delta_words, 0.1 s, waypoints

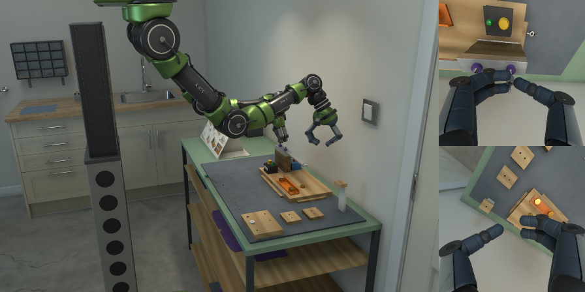R 378 501 1373, -4 100 3, -87 -5 49, 24, tips 0 -21 129, 12 20 130, -12 20 131. L 279 608 1743, 18 98 10, -27 -5 96, 4, tips 0 11 130, 12 -10 130, -12 -11 130. Base. Camera 778, -1 34 94, 100 3 0

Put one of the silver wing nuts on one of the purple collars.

R right 0 tipnear 1 open 1t500500500i500500500m500501500 L left 1 down 4 tipaway 0 close 4t500496498i500503499m500503498 B500501500
